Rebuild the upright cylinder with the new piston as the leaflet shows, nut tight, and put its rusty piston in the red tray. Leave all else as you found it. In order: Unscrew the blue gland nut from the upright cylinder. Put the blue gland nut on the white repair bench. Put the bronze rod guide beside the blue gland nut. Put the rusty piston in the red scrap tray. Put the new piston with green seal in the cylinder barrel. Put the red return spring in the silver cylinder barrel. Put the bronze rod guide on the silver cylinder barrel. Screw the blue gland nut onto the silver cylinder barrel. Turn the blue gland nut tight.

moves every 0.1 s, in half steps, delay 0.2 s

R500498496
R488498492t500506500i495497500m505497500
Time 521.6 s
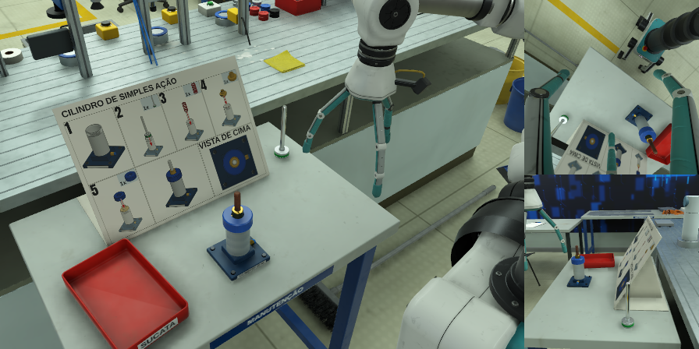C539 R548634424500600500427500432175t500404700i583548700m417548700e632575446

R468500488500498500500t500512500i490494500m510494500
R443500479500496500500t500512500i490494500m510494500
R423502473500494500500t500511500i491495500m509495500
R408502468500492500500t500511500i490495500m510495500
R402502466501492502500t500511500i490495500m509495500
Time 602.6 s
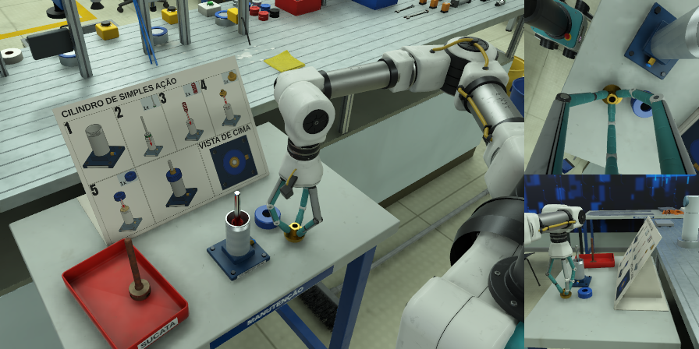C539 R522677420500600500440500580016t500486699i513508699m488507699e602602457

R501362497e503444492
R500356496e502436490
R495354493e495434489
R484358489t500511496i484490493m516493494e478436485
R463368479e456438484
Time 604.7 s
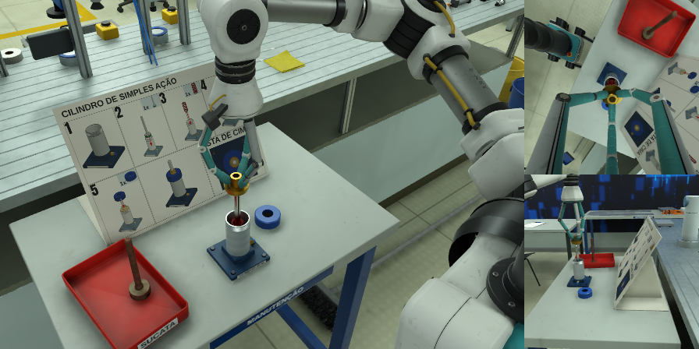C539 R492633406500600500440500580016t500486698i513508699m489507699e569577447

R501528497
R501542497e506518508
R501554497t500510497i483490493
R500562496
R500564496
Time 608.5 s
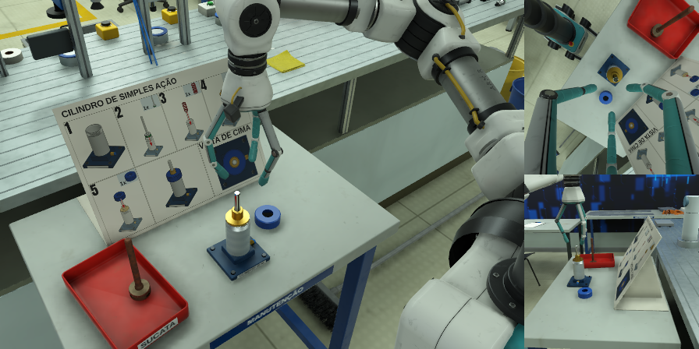C539 R498634415500600500427500568068t500460700i535520700m465520700e577580450

R536610558502476499500e557560521
R521626534502478499500e542560517
R511632515502480499500
R503622503500482500500
R501600497500482500500
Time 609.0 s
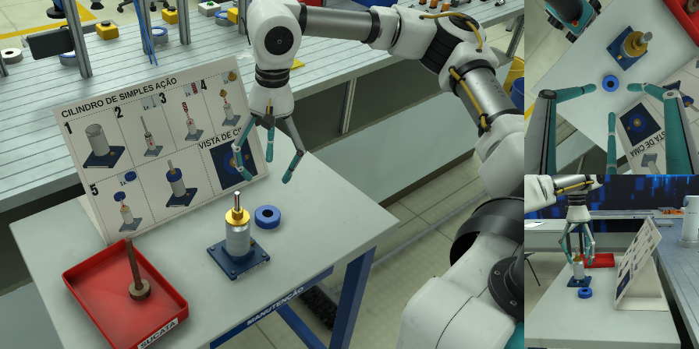C539 R507651431500600500417500555069t500459700i536521700m465521700e591591455

R499570498500486500500
R501540497
hold
hold
hold
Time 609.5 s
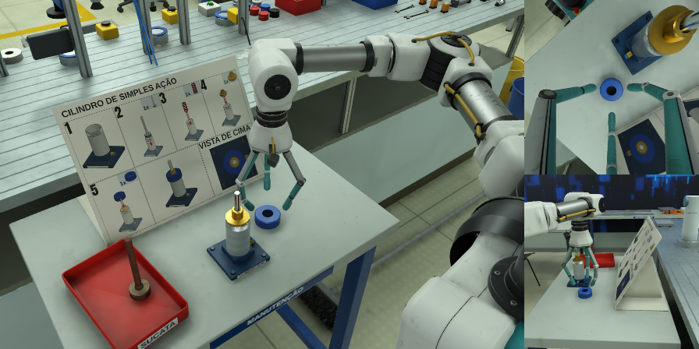C539 R508670432500600500411500546069t500459700i536521700m465521700e592600457

hold
R500524496t500501500i498499500m501499500
R500548496t500506499i493496499m507495499
R501562497t500501500i499499500m501499500
R499556498
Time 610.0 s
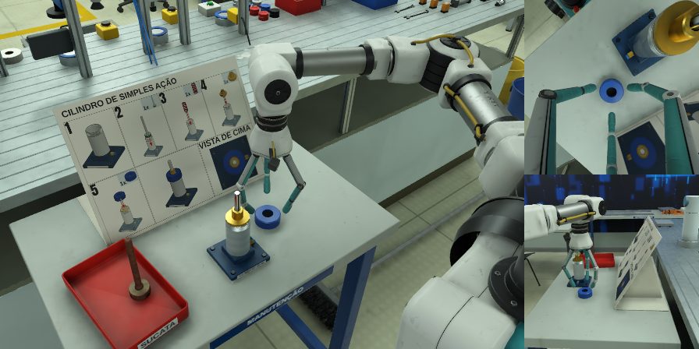C539 R508673432500600500411500545068t500460700i535520700m465520700e593600457

R499536498m497502500
R498518496i501501500
hold
Rt500503500i497498500m503498500
R501498497t500505500i495497500m504498500
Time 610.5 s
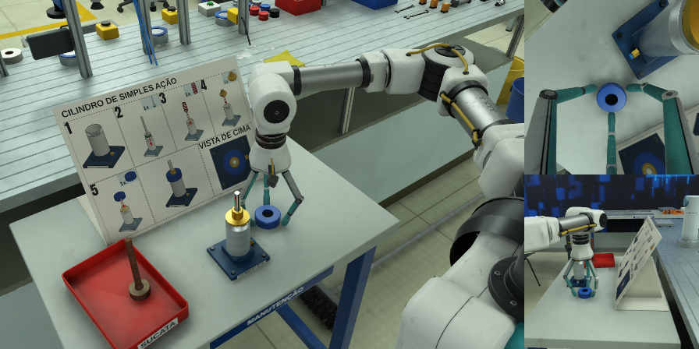C539 R508682432500600500411500545066t500460700i534520700m466520700e592605457

Rt500505500m504498500
Rt500505500i495497500m504497500
Rt500505500i495497500m504497500
Rt500505500i499500500m501500500
Rt500510498i487493497m513493497
Rt500520494i474485491m526485492
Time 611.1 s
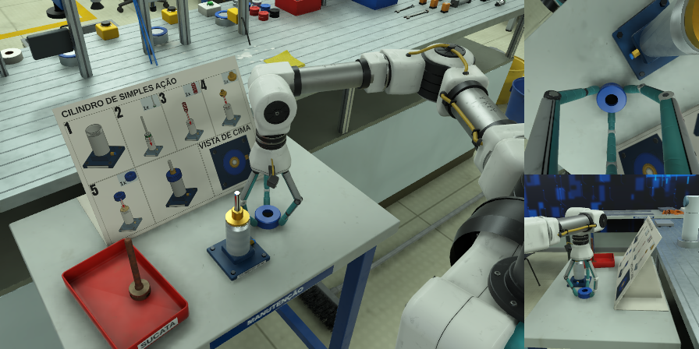C539 R508682432500600500411500545055t500467700i529517700m470517700e592605457

Rt500528491i463478485m537478486
hold
Rt500525492
hold
Rm537479486
hold
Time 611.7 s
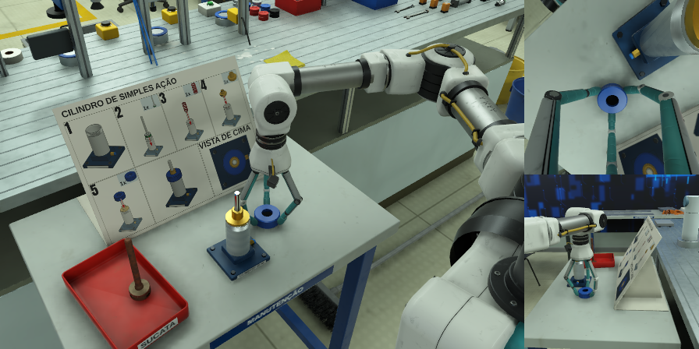C539 R508682432500600500411500545051t500470699i527517699m471517699e592605457

hold
R499472498500494500500
R499442498500488500500e506472499
R499404498500484500500
R500380496500480500500
R500364496500478500500
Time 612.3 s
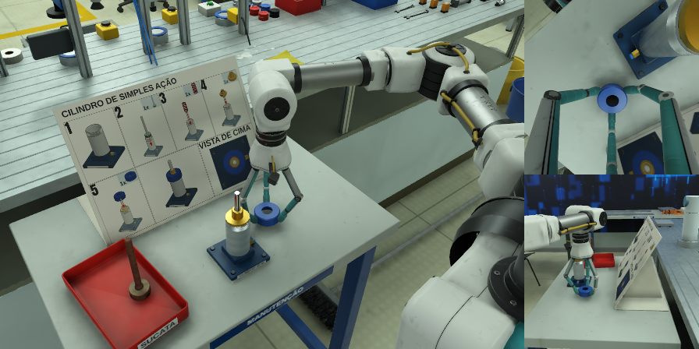C539 R508679432500600500410500543051t500470698i527517699m471517699e593604457

R500360496500476500500
R499358492500474500500
R494360487502474499500e484438487
R484366468502474499500e467434484
R470380446502474499500e454438481
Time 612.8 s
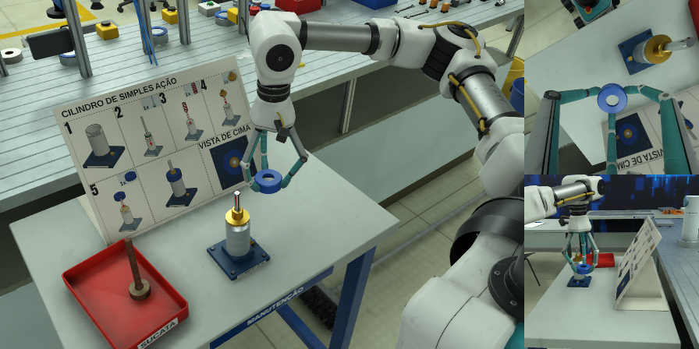C539 R507653432500600500404500529051t500470698i527517699m471517699e592593456

R455408417500474500500t500524493i464480486m537480486
R443440398499474498500
R438470392499474498500
R439492396500476500500
R456516419500480500500
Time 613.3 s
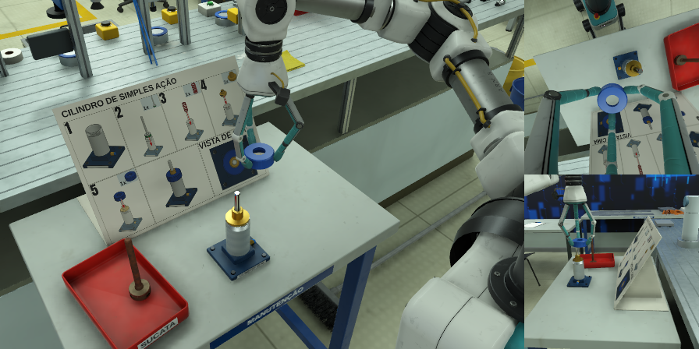C539 R501632421500600500401500511051t500470698i527517699m471517699e581581451

R472534447500484500500
R486532473500488500500e485512500
R494522487
R499508494
Ri463480486m538481486
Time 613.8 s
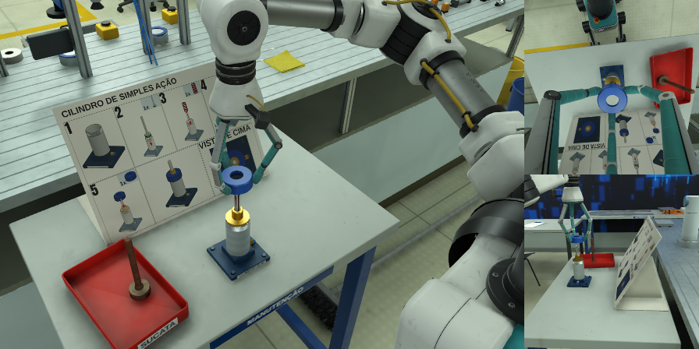C539 R493634406501600500400501497051t500470698i527517699m471517699e568581448

hold
hold
R501520497
R503542497
R503564497
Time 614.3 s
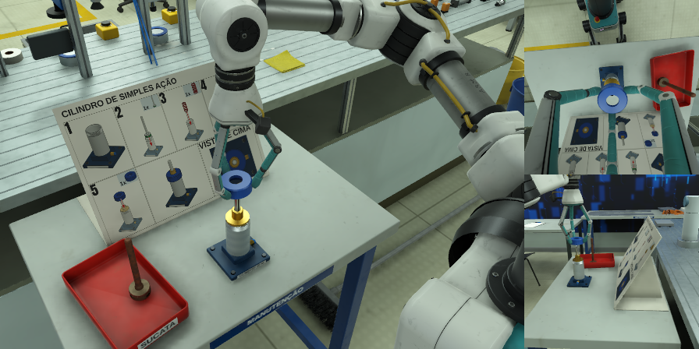C539 R493636406500600500400500496051t500471698i527517699m472518699e568581448

R502570495
R500566496
R500554496
R500542496
R501532497
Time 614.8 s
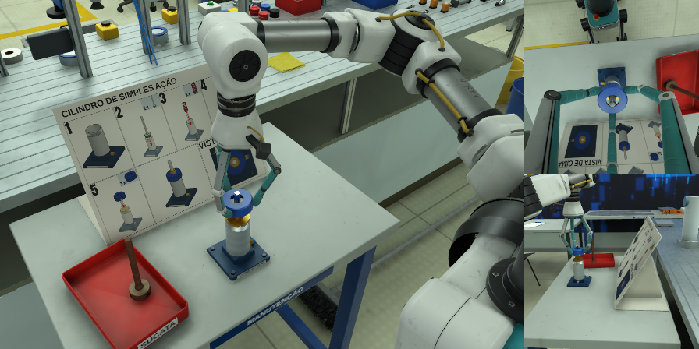C539 R493648406501600500400501496051t500471698i527517699m472518699e569587449

R501530497
R499528498
R498520496
Rt500523494i463481486m538480485
hold
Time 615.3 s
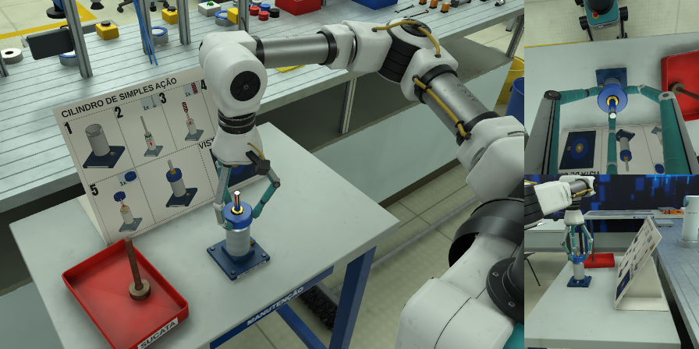C539 R493656406500600500400500496051t500470698i528517699m472518699e569591450

R498502496500500500500i462482486m537482486
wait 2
R498502496500546500500t500536488i449474476m552473476e507494501
R498502496500592500500t500540485i444471471m556471471
R498502496500628500500t500541485i443471470m557470470
R498502496500642500500e506486499
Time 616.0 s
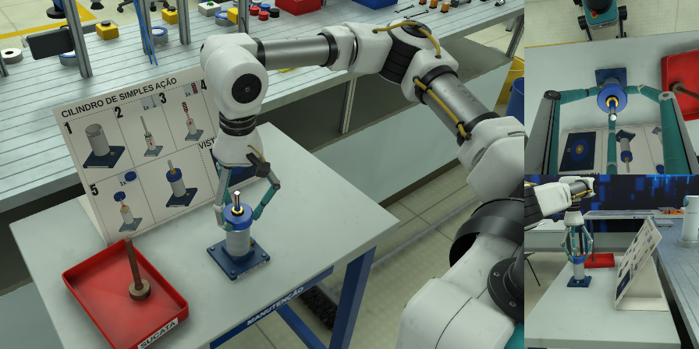C539 R493656406500600500400500501050t500470698i527516699m472517699e569592450

R498500496500648500500
R497500497500650500500m556470471
R497500497500650500500e508480499
R497500499500650500500
R497502499498650501500
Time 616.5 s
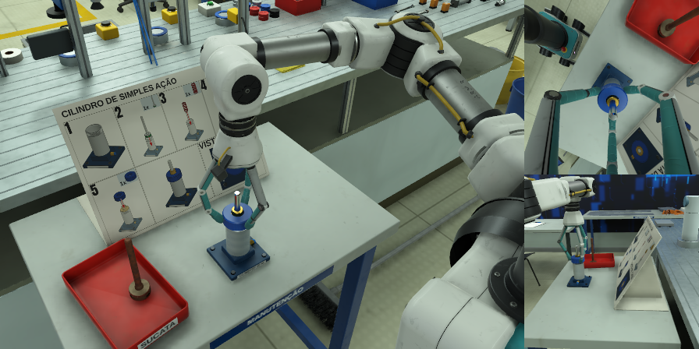C539 R493656406500600500441499581050t500471698i527517699m472518699e569588450

R499502498498650501500e506484498
R500500500498650501500
R500500500500650500500e505476496
R500502500500650500500
R500500500500650500500
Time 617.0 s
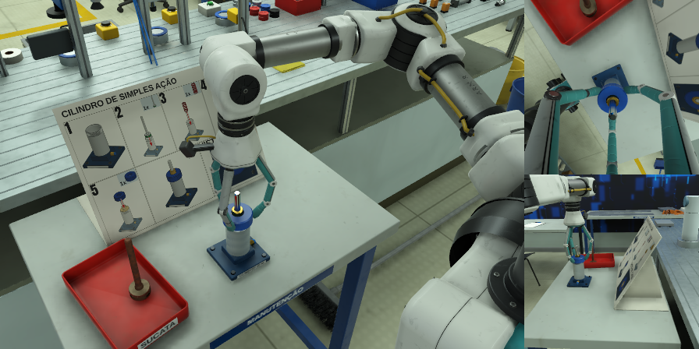C539 R492656406500600500540500592050t500471698i528516699m472518699e570584449

R502502499498650501500e509478496
R502502499498650501500
R502500499500648500500t500540486i442472471
R503502497500648500500
R503500497500648500500e505474491
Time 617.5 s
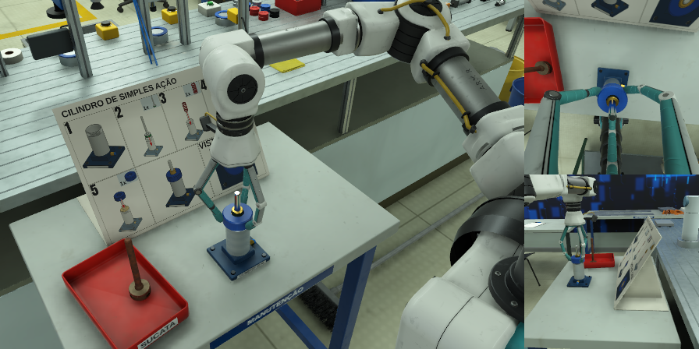C539 R492656406500600500599500512050t500471698i528516699m472518699e570579448

R503502497501650502500
R503500497500650500500
R503500497500650500500e503470488
R502502495500648500500i442472470
R502500495501648502500
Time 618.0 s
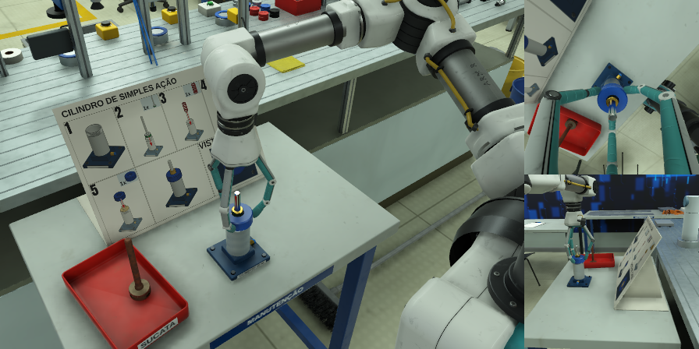C539 R492656407500600500561500421050t500471698i527516699m472517699e571573446

R502502495501648502500
R500500496500642500500e504464483
R499502494500604500500
R498500494500560500500
hold
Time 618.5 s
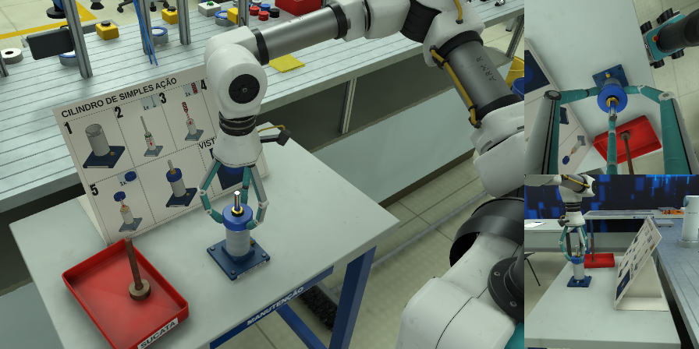C539 R493656407500600500465500406050t500471698i527517699m472517699e572566443

R498500496
hold
hold
R498502496502498499500t500520495i468485490m531484490
Rt500499500i500500501m500500501
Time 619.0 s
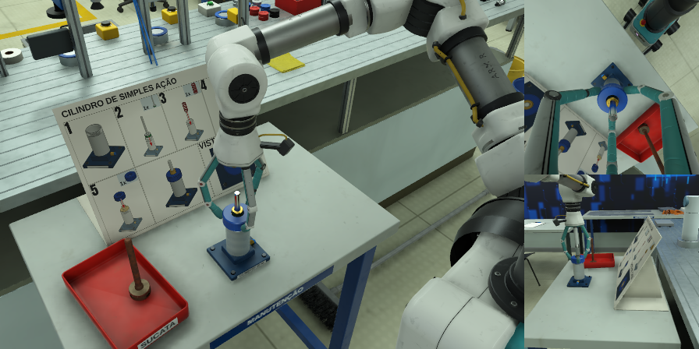C539 R493656406500600500441500419050t500471698i527517699m472517699e572564442

R498502496502496499500i501500500m499500500
R498502496500488500500t500499500i501501500m499501500
R498500496500450500500t500499500i501501500m499501500
R498498496500408500500t500498500i501501500m499501500
R500498496500376500500t500497500i503502500m497502500
R500498496500360500500i502501500m498501500
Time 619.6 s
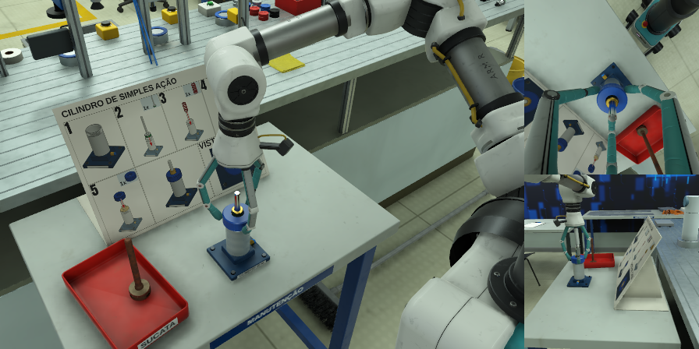C539 R493657406500600500448500414056t500467698i530518700m469518699e572565442

R499498498502356499500m499501500
R499498498502354499500t500499500i501500500e499530513
R499498498500354500500t500498501
R501498497500352500500t500498501m499499500
R501498497500352500500i501500500
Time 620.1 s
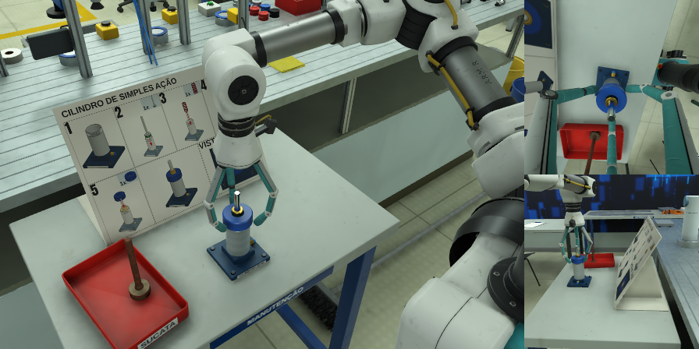C539 R493657406500600500537500407061t500464698i532519700m468520699e571572445

R501498497500352500500t500499500
R500498496500352500500e500526509
R498498496501352502500
R498498496500354500500
R498498496500354500500
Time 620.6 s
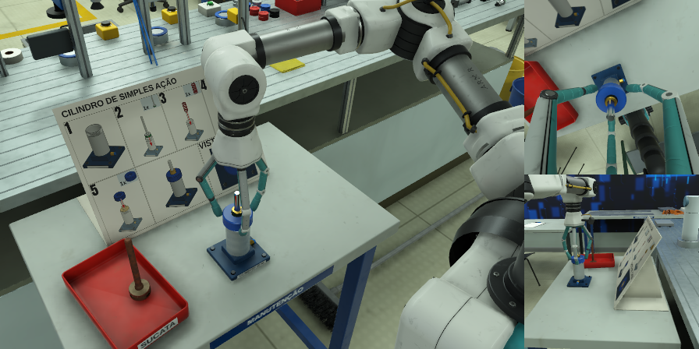C539 R493657406500600500599500484064t500462699i533519700m467519699e571578448

R499498498502354499500e499526507
R501498497500352500500
R501498497500352500500
R501500497500352500500
R498500496500352500500e501522506
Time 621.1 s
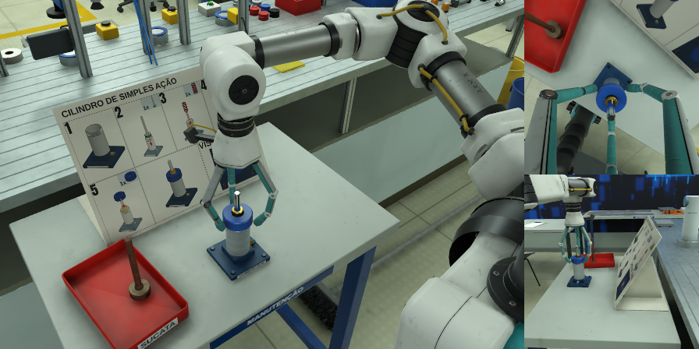C539 R492657406500600500565500576064t500462699i533519700m467519699e570583449

R498498496500352500500
R500498496500352500500
R500498496500354500500
R501498497500354500500e500522504
R499498498500354500500
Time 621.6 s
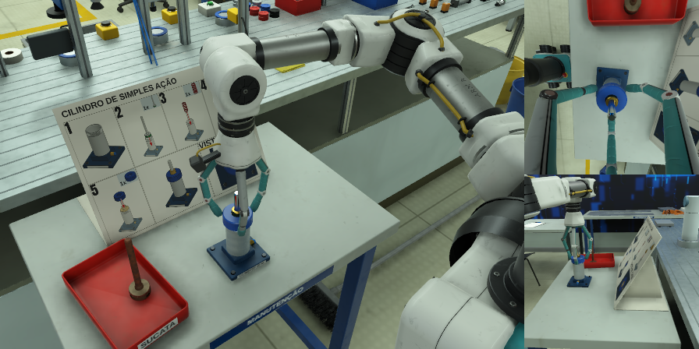C539 R492657406500600500468500595064t500462699i533519700m467519699e569587450

R499498498500352500500
R498498496502360499500t500502500i497498500m502499500e499514503
R500498496502396499500t500505500i496497500m504498500
R500498496500440500500i495497500m504498500
R500498496500472500500t500505500i495497500m504498500
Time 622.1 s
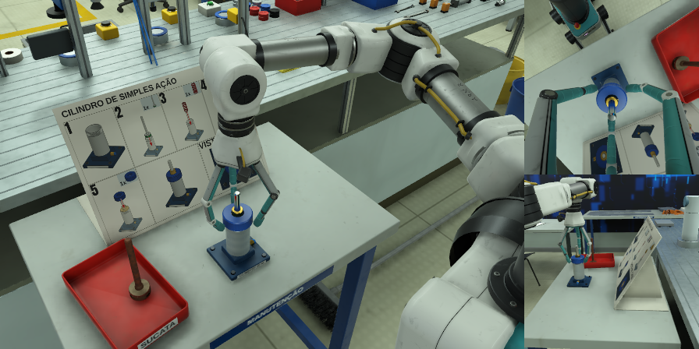C539 R493657406500600500403500523063t500462699i533519700m467519699e569591450

R499498498500496500500t500500501i495497500m504498500
R499498498500540500500t500508498i489493497m511494497
R499498498500588500500t500526492i468481488m532482489
R501498497500624500500t500542484i449472475m549471477
R501498497500640500500t500545483i445470471m553467473e506480498
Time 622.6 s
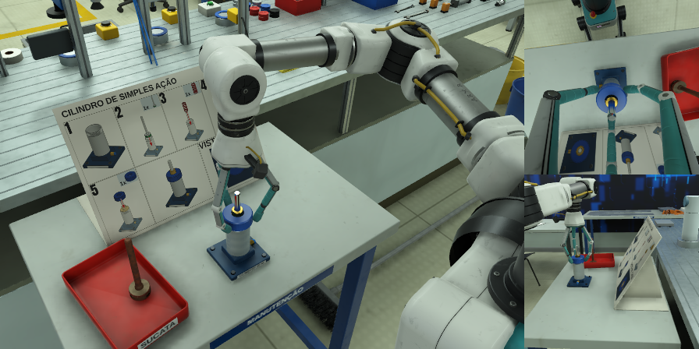C539 R492657406500600500400500502054t500466700i529516700m471517699e569592450

R499498498500646500500t500543483
R499498498500648500500t500542484i445470471m551465473
R499498498500648500500
R499496498500650500500i445471471
R499498498500650500500e506482498
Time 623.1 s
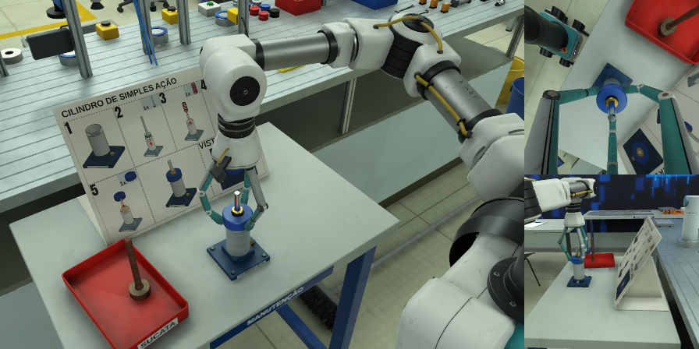C539 R492657406500600500442500581050t500469698i527515699m473518699e569588450

R501498497500650500500
R501498497500648500500
R501498497500648500500m551464472e505476496
R501498497500648500500
R503498497500648500500
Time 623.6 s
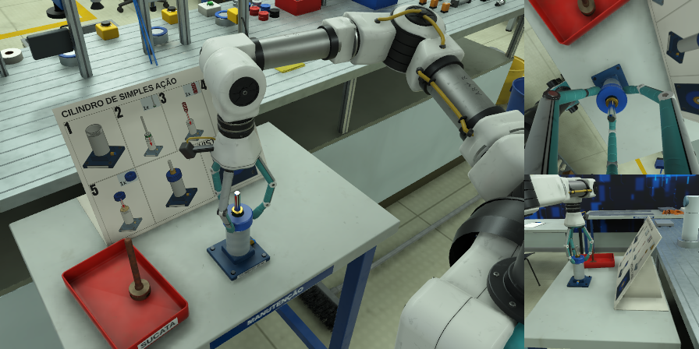C539 R492657406500600500540500592050t500469698i527515699m473518699e570585449

R503498497500650500500
R502498495500650500500e507476495
R502498495501648502500
R502498495501648502500
R500498496501648502500e506476493
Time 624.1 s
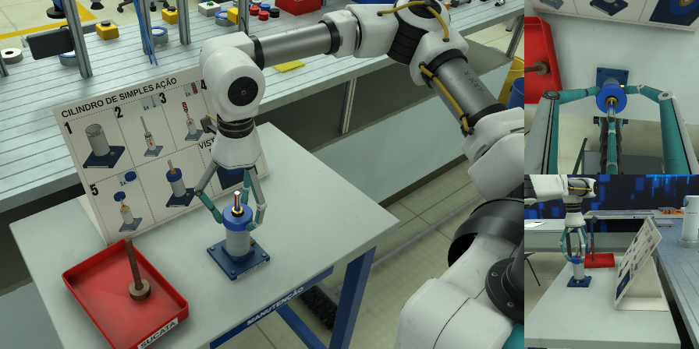C539 R492657406500600500599500512050t500469698i527515699m472517699e570580448

R500498496500648500500i446472472
R499498494500648500500e502470488
R499498494500650500500
R499498494501650502500
R498498494501650502500e503470488
